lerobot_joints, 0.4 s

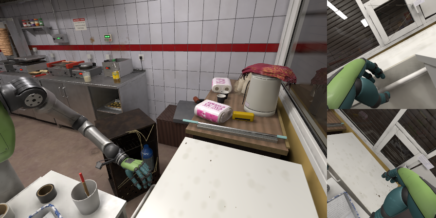R joints 129 18 -69 76 98 -99 39, 462 0 1470, 0 0 -100, 88 47 0, 96, tips 15 -12 123, 21 106 124, 4 106 125, -13 107 122, -28 104 102. L joints -23 34 6 108 -6 -12 51, 486 390 837, 63 -8 -77, -77 -17 -61, 38, tips 15 -23 124, 21 -70 125, 6 -82 127, -13 -74 122, -27 -73 109. Camera 891 57 1459, -56 70 -44, 79 61 -4
{"right_j1.pos": 129.2, "right_j2.pos": 17.6, "right_j3.pos": -68.6, "right_j4.pos": 76.2, "right_j5.pos": 98.2, "right_j6.pos": -99.3, "right_j7.pos": 39.0, "right_grip.pos": 100, "right_thumb_x.pos": 14.9, "right_thumb_y.pos": -12.0, "right_thumb_z.pos": 123.1, "right_index_x.pos": 21.1, "right_index_y.pos": 105.6, "right_index_z.pos": 124.2, "right_middle_x.pos": 3.9, "right_middle_y.pos": 106.3, "right_middle_z.pos": 125.3, "right_ring_x.pos": -12.6, "right_ring_y.pos": 106.7, "right_ring_z.pos": 121.6, "right_little_x.pos": -28.2, "right_little_y.pos": 104.3, "right_little_z.pos": 102.2, "left_j1.pos": -23.2, "left_j2.pos": 34.1, "left_j3.pos": 5.6, "left_j4.pos": 108.1, "left_j5.pos": -5.8, "left_j6.pos": -12.1, "left_j7.pos": 50.7, "left_grip.pos": 40, "left_thumb_x.pos": 14.9, "left_thumb_y.pos": -23.2, "left_thumb_z.pos": 124.5, "left_index_x.pos": 21.1, "left_index_y.pos": -70.3, "left_index_z.pos": 125.0, "left_middle_x.pos": 5.8, "left_middle_y.pos": -82.1, "left_middle_z.pos": 126.6, "left_ring_x.pos": -12.6, "left_ring_y.pos": -74.4, "left_ring_z.pos": 121.9, "left_little_x.pos": -27.4, "left_little_y.pos": -72.9, "left_little_z.pos": 109.3}

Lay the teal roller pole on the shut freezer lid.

{"right_j1.pos": 129.2, "right_j2.pos": 17.5, "right_j3.pos": -68.6, "right_j4.pos": 76.1, "right_j5.pos": 98.1, "right_j6.pos": -99.3, "right_j7.pos": 39.0, "right_grip.pos": 100, "right_thumb_x.pos": 14.9, "right_thumb_y.pos": -12.0, "right_thumb_z.pos": 123.1, "right_index_x.pos": 21.1, "right_index_y.pos": 105.6, "right_index_z.pos": 124.2, "right_middle_x.pos": 3.9, "right_middle_y.pos": 106.3, "right_middle_z.pos": 125.3, "right_ring_x.pos": -12.6, "right_ring_y.pos": 106.7, "right_ring_z.pos": 121.6, "right_little_x.pos": -28.2, "right_little_y.pos": 104.3, "right_little_z.pos": 102.2, "left_j1.pos": -32.0, "left_j2.pos": 31.3, "left_j3.pos": 18.1, "left_j4.pos": 121.9, "left_j5.pos": -6.9, "left_j6.pos": -26.5, "left_j7.pos": 55.6, "left_grip.pos": 34, "left_thumb_x.pos": 14.9, "left_thumb_y.pos": -23.4, "left_thumb_z.pos": 124.5, "left_index_x.pos": 21.1, "left_index_y.pos": -70.2, "left_index_z.pos": 125.0, "left_middle_x.pos": 3.8, "left_middle_y.pos": -71.1, "left_middle_z.pos": 125.6, "left_ring_x.pos": -12.3, "left_ring_y.pos": -70.8, "left_ring_z.pos": 121.7, "left_little_x.pos": -27.1, "left_little_y.pos": -72.9, "left_little_z.pos": 109.3}
